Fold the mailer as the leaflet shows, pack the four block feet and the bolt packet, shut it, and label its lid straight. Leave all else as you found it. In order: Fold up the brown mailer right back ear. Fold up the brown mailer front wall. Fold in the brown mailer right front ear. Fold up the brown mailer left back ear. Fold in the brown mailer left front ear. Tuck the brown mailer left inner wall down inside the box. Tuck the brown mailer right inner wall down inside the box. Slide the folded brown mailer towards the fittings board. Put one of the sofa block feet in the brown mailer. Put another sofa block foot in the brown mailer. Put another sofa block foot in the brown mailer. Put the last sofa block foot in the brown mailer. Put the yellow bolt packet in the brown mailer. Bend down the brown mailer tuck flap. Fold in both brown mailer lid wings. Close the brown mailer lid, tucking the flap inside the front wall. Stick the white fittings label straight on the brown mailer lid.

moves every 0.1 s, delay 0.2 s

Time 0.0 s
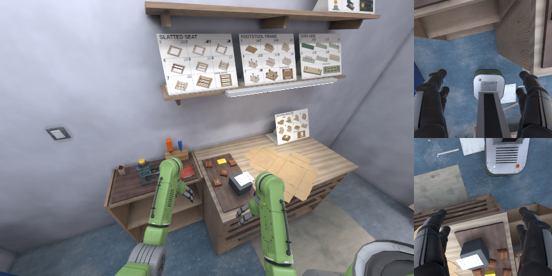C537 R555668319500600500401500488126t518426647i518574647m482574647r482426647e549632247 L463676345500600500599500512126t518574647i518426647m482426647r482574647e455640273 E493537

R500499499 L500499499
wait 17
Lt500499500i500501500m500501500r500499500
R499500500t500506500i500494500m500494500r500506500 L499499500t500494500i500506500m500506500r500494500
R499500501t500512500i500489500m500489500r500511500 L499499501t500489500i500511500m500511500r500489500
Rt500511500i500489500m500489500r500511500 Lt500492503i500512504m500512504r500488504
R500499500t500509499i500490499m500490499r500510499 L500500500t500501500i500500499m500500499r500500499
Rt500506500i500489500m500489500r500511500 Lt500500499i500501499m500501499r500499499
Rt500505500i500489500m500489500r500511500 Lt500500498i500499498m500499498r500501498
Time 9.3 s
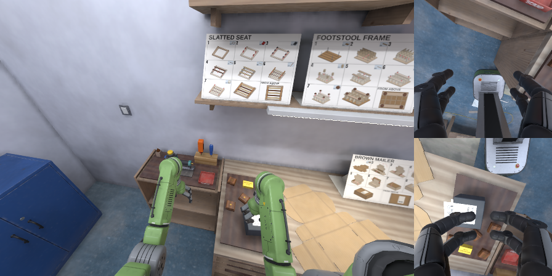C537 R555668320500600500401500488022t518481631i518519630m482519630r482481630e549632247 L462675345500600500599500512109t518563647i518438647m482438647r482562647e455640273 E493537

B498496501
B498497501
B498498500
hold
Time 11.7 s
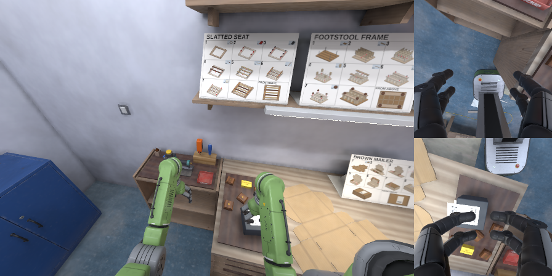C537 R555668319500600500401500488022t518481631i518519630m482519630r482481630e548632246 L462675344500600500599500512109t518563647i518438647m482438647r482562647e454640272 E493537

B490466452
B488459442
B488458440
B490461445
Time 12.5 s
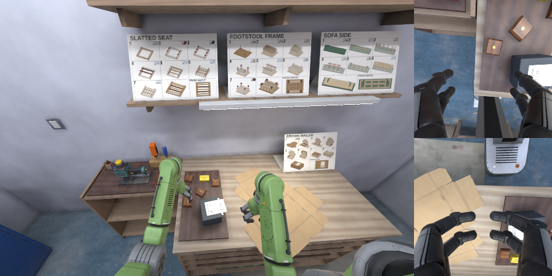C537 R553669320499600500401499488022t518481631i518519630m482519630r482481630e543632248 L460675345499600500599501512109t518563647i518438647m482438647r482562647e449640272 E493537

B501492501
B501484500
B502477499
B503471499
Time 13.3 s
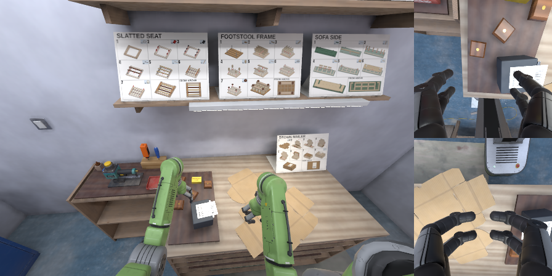C538 R559668318500600500401500488022t518481631i518519630m482519630r482481630e553633243 L466676343501600500599499512109t518563647i518438647m482438647r482562647e459640269 E493537

B504449497
B505447498
B506445498
B506443499
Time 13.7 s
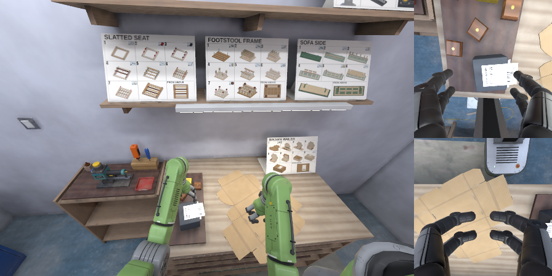C537 R564668321500600501401500488022t518481631i518519630m482519630r482481630e555634250 L472675347500600500599500512109t518563647i518438647m482438647r482562647e463640276 E493537

B506442499
B506441498
B506439498
B505437498
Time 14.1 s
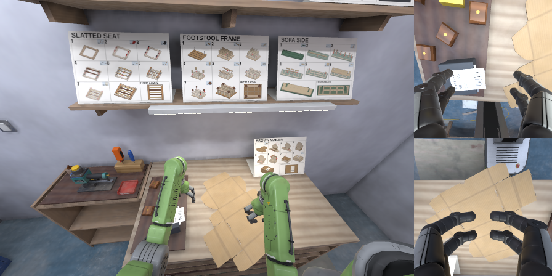C537 R563668320500600500401500488022t518481631i518519630m482519630r482481630e555633248 L470676346500600500599500512109t518563647i518438647m482438647r482562647e463640273 E493537

B505437497
B506439498
B507436500
B505440497
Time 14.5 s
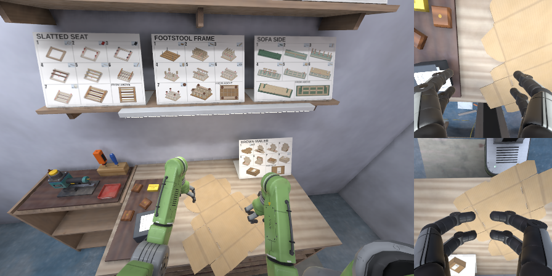C537 R561669319499600500401499489022t518481631i518519630m482519630r482481630e550634245 L468676344499600500599501512109t518563647i518438647m482438647r482562647e458641271 E493537

B504447498
B504453498
B505457498
B505460499
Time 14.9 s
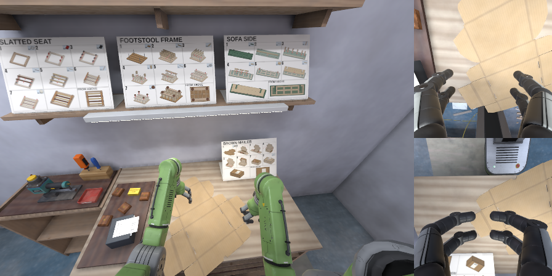C537 R554669320500600500401500488022t518481631i518519630m482519630r482481630e544634247 L461676345500600500599500512109t518563647i518438647m482438647r482562647e450642273 E493537

B504463499
B503468498
B502473499
B502478499
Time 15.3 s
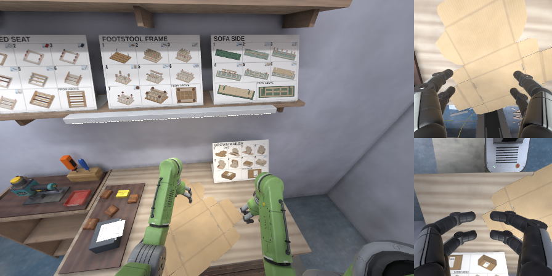C537 R555669319500600500401500488022t518481631i518519630m482519630r482481630e547634246 L462676345500600500599500512109t518563647i518438647m482438647r482562647e453642272 E493537

B501484500
B501490500
hold
hold
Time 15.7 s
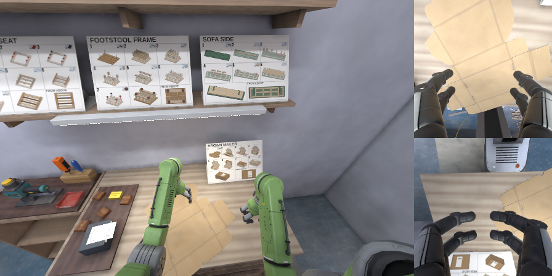C537 R554669320500600500401500488022t518481631i518519630m482519630r482481630e548634247 L462676345500600500599500512109t518563647i518438647m482438647r482562647e453642273 E493537

hold
hold
hold
hold
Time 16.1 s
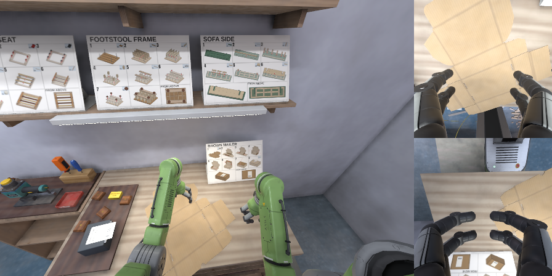C537 R555669320500600500401500488022t518481631i518519630m482519630r482481630e549634247 L463676345500600500599500512109t518563647i518438647m482438647r482562647e455642273 E493537

hold
hold
hold
E500501
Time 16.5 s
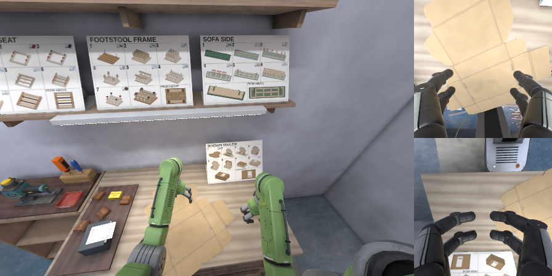C537 R555669320500600500401500488022t518481631i518519630m482519630r482481630e549634248 L462676345500600500599500512109t518563647i518438647m482438647r482562647e455642273 E493537

E505516
E514542
E522567
E525575
E520559
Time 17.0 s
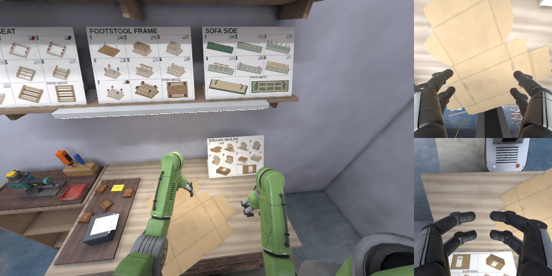C541 R557668319500600500400500490022t518481631i518519630m482519630r482481630e550633247 L465675346500600500599500510109t518563647i518438647m482438647r482562647e456640274 E495541

hold
hold
hold
hold
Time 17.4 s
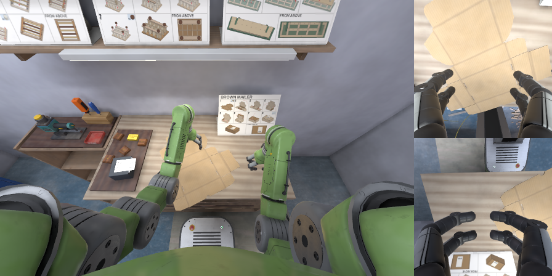C556 R565662318500600500400500499022t518481631i518519630m482519630r482481630e551627246 L476669353500600500600500501109t518563647i518438647m482438647r482562647e460634282 E500556

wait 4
L498502499501500501500
L495504499501499503500
L492506499502498505500
L489506499503498507500
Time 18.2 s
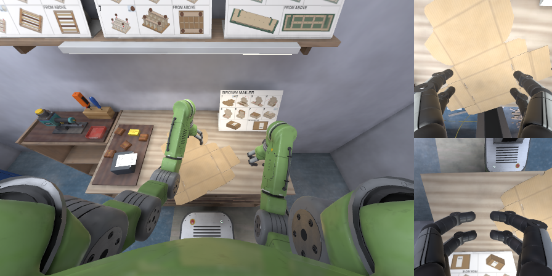C557 R566662318500600500400500500022t518481631i518519630m482519630r482481630e551627246 L476669353499600500600501501109t518563647i518438647m482438647r482562647e461634282 E500557

L486506498504498509500
L483507498505497511500
L480507498506497513500
L478505499508497514500
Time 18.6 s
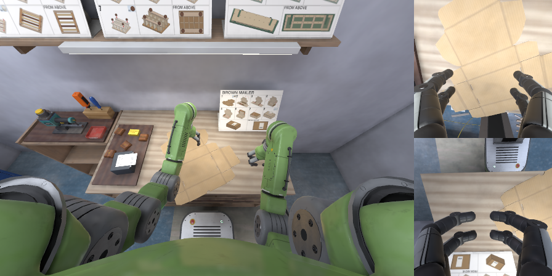C557 R566662318500600500400500500022t518481631i518519630m482519630r482481630e551627246 L471670353489599504599511504109t518563647i518438647m482438647r482562647e461636280 E500557

L476503500509496515500
L475500500511496517500
L475496501513497518500
L475492502515499519500e498504479
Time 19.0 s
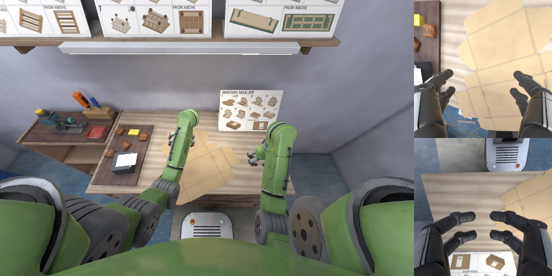C557 R566662318500600500400500500022t518481631i518519630m482519630r482481630e551627247 L461672353468594514595530511109t518563647i518438647m482438647r482562647e461639274 E500557

L476486503518500519500
L479481504520501519500
L483476504522503519500
L488470505524505519500
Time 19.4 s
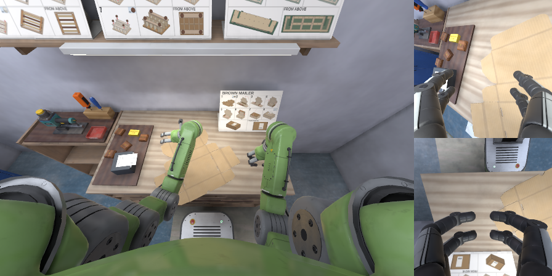C557 R566663318500600500400500500022t518481631i518519630m482519630r482481630e551627246 L449668355444576532583551523109t518563647i518438647m482438647r482562647e460642265 E500557

L495465505525508518500
L504461504526512517500
L513459503526515516500
L522459502525519515500
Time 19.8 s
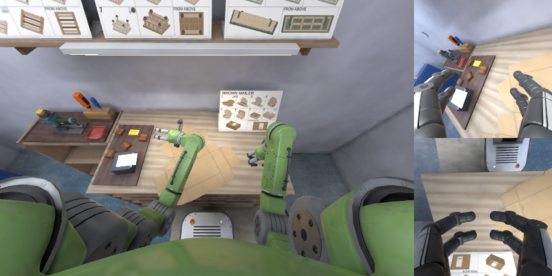C557 R566662318500600500400500500022t518481631i518519630m482519630r482481630e551627247 L444654358430543557569562538109t518563647i518438647m482438647r482562647e457645253 E500557

L532462501522523514500
L539469500518525514500
L545478500513527516500
L548490502507527518500
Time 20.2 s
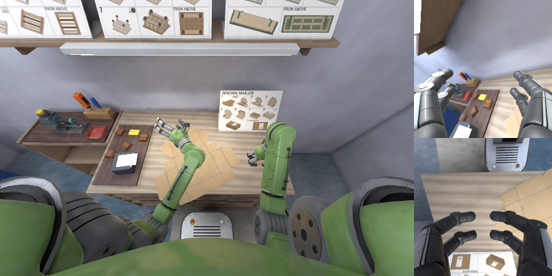C557 R566662318500600500400500500022t518481631i518519630m482519630r482481630e551627247 L454635361445503583567562541109t518563647i518438647m482438647r482562647e451646241 E500557

L550502505503527519500
L549514507499526521500
L546526508496525523500
L542534508495524524500
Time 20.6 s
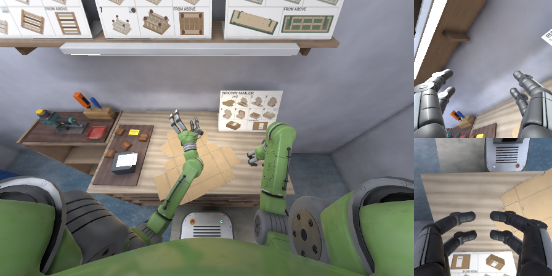C557 R566662318500600500400500500022t518481631i518519630m482519630r482481630e551627247 L476629363483484597562575523109t518563647i518438647m482438647r482562647e448646235 E500557

L537539507495524524500
L533541504496524523500
L530541499498524521500
L528539493499525519500e505492510
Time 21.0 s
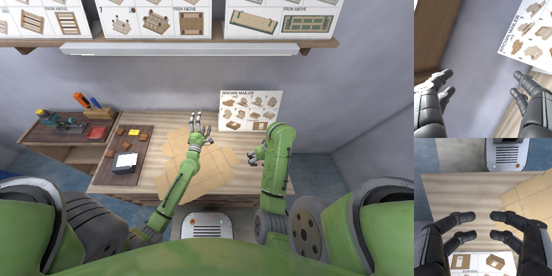C557 R566662318500600500400500500022t518481631i518519630m482519630r482481630e551627247 L496642367523493597536593499109t518563647i518438647m482438647r482562647e449646236 E500557

L527533487500525517500e505498510
L525526485501525516500e504497511
L523516483502526515500
L520509480502526514500
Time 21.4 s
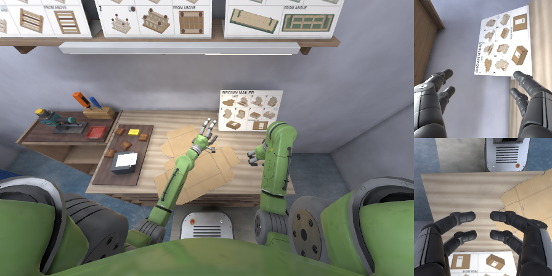C557 R566662318500600500400500500022t518481631i518519630m482519630r482481630e551627247 L510657364556505582505599490109t518563647i518438647m482438647r482562647e451643240 E500557

L516504478502525514500
L511501478501524515500
L505501479499522517500
L497502482498520520500
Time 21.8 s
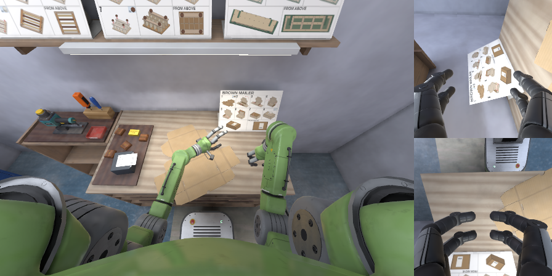C557 R566662318500600500400500500022t518481631i518519630m482519630r482481630e551627247 L520662354581518556481598496109t518563647i518438647m482438647r482562647e452642244 E500557

L489503485497517522500
L481504488496513523500
L474505491496509524500
L467504495496506525500
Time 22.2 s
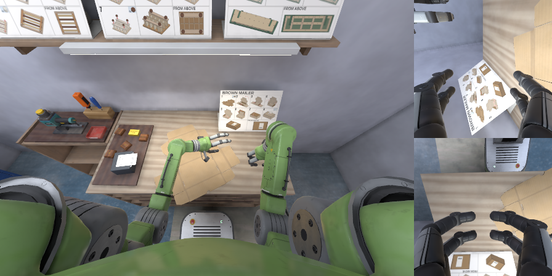C557 R566662318500600500400500500022t518481631i518519630m482519630r482481630e551627247 L520664345584544531453588503109t518563647i518438647m482438647r482562647e453639250 E500557

L462502497496503525500
L459499499496501524500
L456496500496499523500
L455494501497497523500
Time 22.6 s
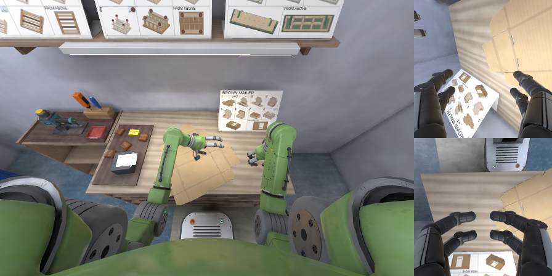C557 R566662318500600500400500500022t518481631i518519630m482519630r482481630e551627247 L505667342565573520425566503109t518563647i518438647m482438647r482562647e454636254 E500557

L456492501498496522500
L459490501498495520500
L461488501498495518500
L464487500499495516500
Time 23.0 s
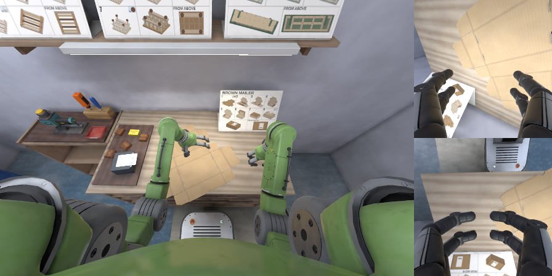C557 R566662318500600500400500500022t518481631i518519630m482519630r482481630e551627247 L485665342537591517407538497109t518563647i518438647m482438647r482562647e454632257 E500557

L468488500499494514500
L471488499499495512500
L476489499500496510500
L481491499500496509500
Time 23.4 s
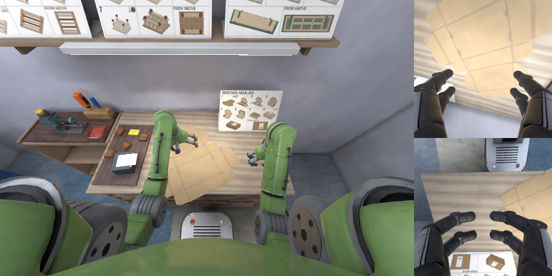C557 R566662318500600500400500500022t518481631i518519630m482519630r482481630e551627247 L469660342512598517402515488109t518563647i518438647m482438647r482562647e454628260 E500557

L486493499500497507500
L491496499500498504500
L495499499500499502500
hold
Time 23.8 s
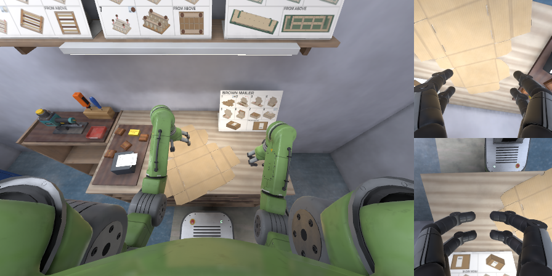C557 R566662318500600500400500500022t518481631i518519630m482519630r482481630e551627247 L460655342499598517401502483109t518563647i518438647m482438647r482562647e454626261 E500557

hold
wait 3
L500502499
L500503499
L500502499
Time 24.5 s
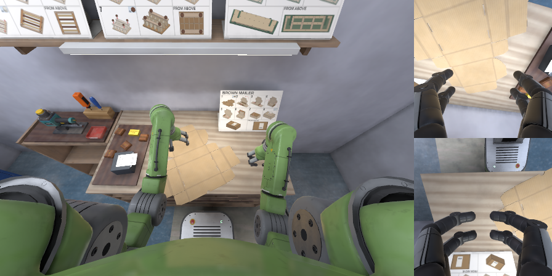C557 R566662318500600500400500500022t518481631i518519630m482519630r482481630e551627247 L458655342497598517402500482109t518563647i518438647m482438647r482562647e454626261 E500557

hold
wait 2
R500501499500499500500
R500500500500497500500
R500500501501495499500
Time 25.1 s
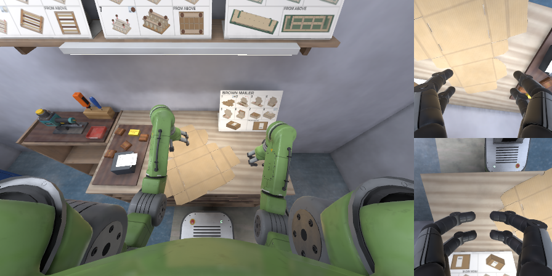C557 R566662318500600500400500499022t518481631i518519630m482519630r482481630e551627247 L458655342497598517402500482109t518563647i518438647m482438647r482562647e454626261 E500557

R501499502501492499500
R501498503501490499500
R501498504502488499500
R502497505502485499500
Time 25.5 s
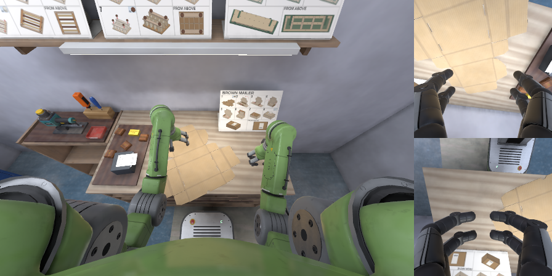C557 R566661319501600501401501490022t518481631i518519630m482519630r482481630e551627247 L458655342497598517402500482109t518563647i518438647m482438647r482562647e454626261 E500557

R502496506502483498500
R502496507502481498500
R502495508503478497500
R502494509503476497500
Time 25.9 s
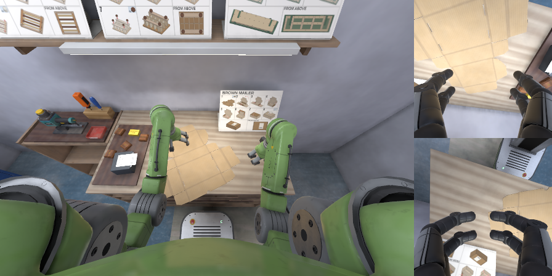C557 R567659322503600504406504467022t518481631i518519630m482519630r482481630e552625248 L458655342497598517402500482109t518563647i518438647m482438647r482562647e454626261 E500557

R502493510503474496500
R502492512503472495500
R502491512503470495500e501497508
R502490513503469494500e501500505 Le500494500
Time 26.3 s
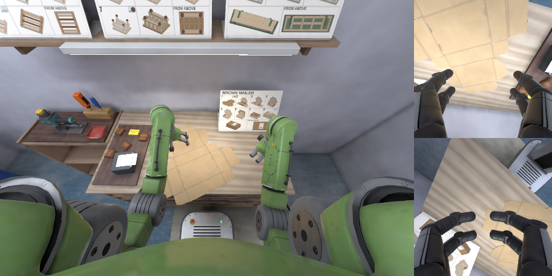C557 R568656327505599509426510434022t518481631i518519630m482519630r482481630e552624250 L458655342497598517402500482109t518563647i518438647m482438647r482562647e454626261 E500557

R502489514503467493500
R503488516503465492500
R510494513502466486500
R526508502501483477500e497503491
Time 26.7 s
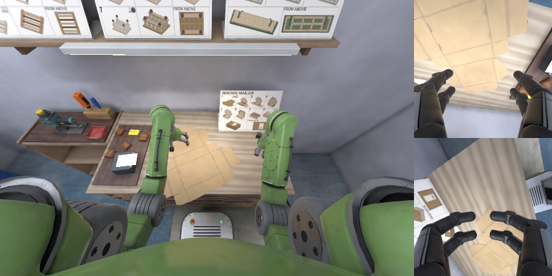C557 R569651334508598517468519407022t518481631i518519630m482519630r482481630e552623253 L458655341497598517402500482109t518563647i518438647m482438647r482562647e454625260 E500557

R538520487502506472500e495509477
R540520478506518471500e495510471
R538512477510519471500e497510469
R535503478514516470500
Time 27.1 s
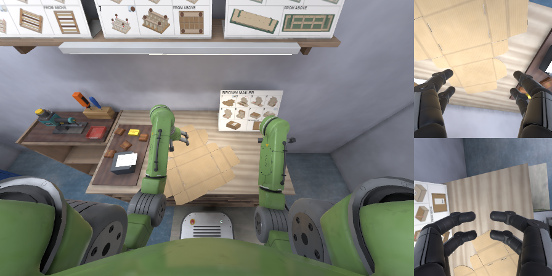C557 R582654333538590520489526404022t518481631i518519630m482519630r482481630e551623249 L458655341497598517402500482109t518563647i518438647m482438647r482562647e454625260 E500557

R529495481517511470500
R522487485519505470500e502503463
R514479489522499470500e505500461 Le500496501
R503470496523490469500e507500459 Le500496501
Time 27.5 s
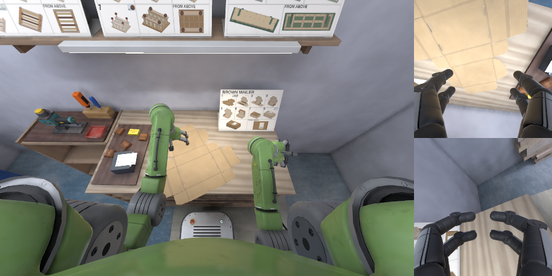C557 R598652325576560525487552415022t518481631i518519630m482519630r482481630e551628235 L458654342497598517402500482109t518563647i518438647m482438647r482562647e454624261 E500557

R488459507517479465500e509498462 Le500496501
R471447522505470457500e509496473 Le500495500
R454446532493468449500e507495482
R437456534486469444500
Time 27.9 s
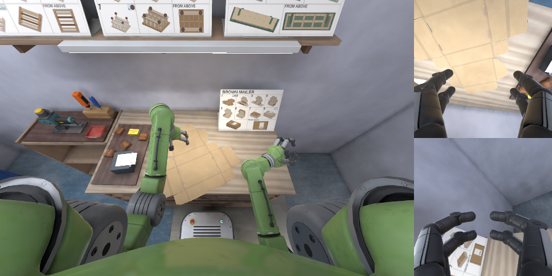C557 R596635328584509554535567435022t518481631i518519630m482519630r482481630e553627219 L458653342497598517402500482109t518563647i518438647m482438647r482562647e454623261 E500557

R426473533482471442500
R425489532479475443500
R430502530479480443500
R436512526480482442500
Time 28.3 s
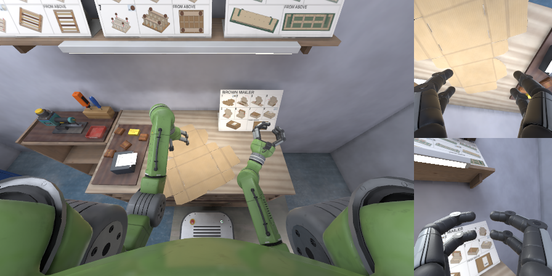C557 R567617343541472587590497456022t518481631i518519630m482519630r482481630e556626214 L458654342497598517402500482109t518563647i518438647m482438647r482562647e454623260 E500557

R441522522481483441500e496502508 Le500497501
R448531516483483441500e496502508
R455538510484483441500e496502508
R465545505484484441500e497501509 Le500501503
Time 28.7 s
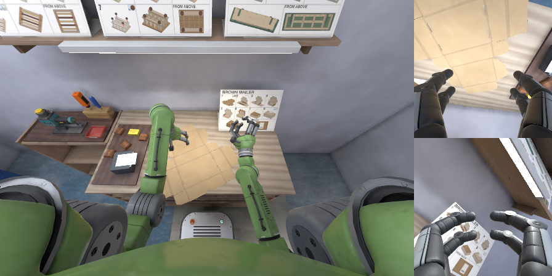C557 R539624355496484599556418489022t518481631i518519630m482519630r482481630e556626217 L458654342497598517402500482109t518563647i518438647m482438647r482562647e454623260 E500557

R474549500485482442500e497500510
R485552495485481443500e497499510
R496551490486480445500
R507550487485479447500
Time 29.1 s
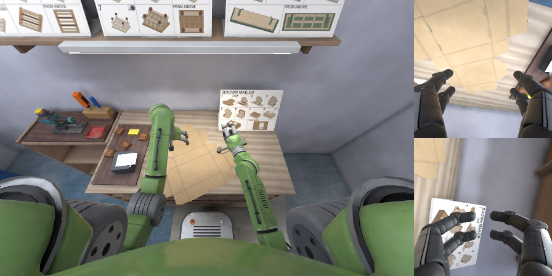C557 R525645357473521594470406513022t518481631i518519630m482519630r482481630e554627222 L458654342497598517402500482109t518563647i518438647m482438647r482562647e454624260 E500557

R517546484484479450500
R521537484483480457500
R519525488483483470500
R512513492483485482500
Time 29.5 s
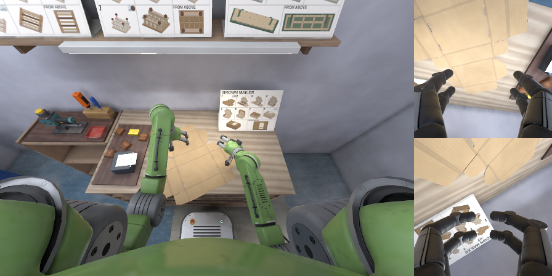C557 R529667351479560577409459507022t518481631i518519630m482519630r482481630e553628226 L458654342497598517402500482109t518563647i518438647m482438647r482562647e454624260 E500557

R506503495484486489500e496498525
R504498495486485492500e497499526
R505495494487484493500e498497525
R506493493488484494500e498495524
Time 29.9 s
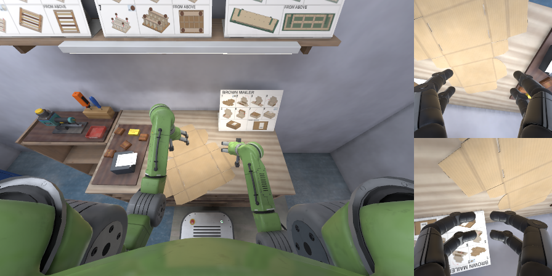C557 R534672347482581556402485490022t518481631i518519630m482519630r482481630e551626234 L458654342497598517402500482109t518563647i518438647m482438647r482562647e454623260 E500557

R507490494490483495500e499495523
R508489493491483495500e500495522
R509488493492483494500e501494521
R510487494493483495500e501494520
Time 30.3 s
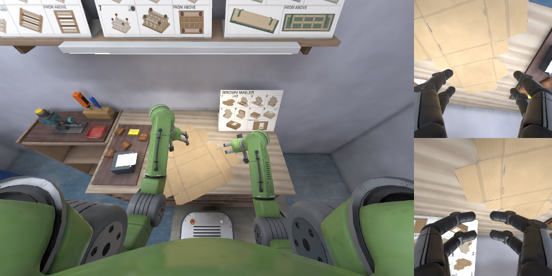C557 R537669344479590537406491467022t518481631i518519630m482519630r482481630e551626243 L458654342497598517402500482109t518563647i518438647m482438647r482562647e454624260 E500557

R511487495494484495500e502494518
R511487495496485495500e502494516
R512488495496485496500
R512488496497486496500
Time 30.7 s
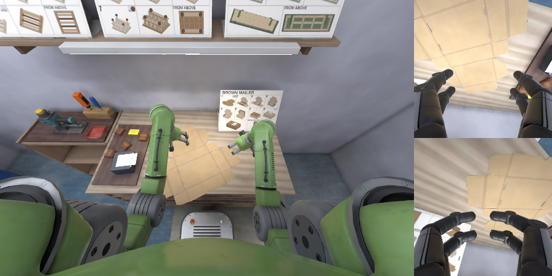C557 R542664341479595523417495445022t518481631i518519630m482519630r482481630e551624251 L458655342497598517402500482109t518563647i518438647m482438647r482562647e454624260 E500557

R512489496497487496500
R512490497498489496500e502493511
R511491498498490496500e502496511
R510492498499491496500e502496510
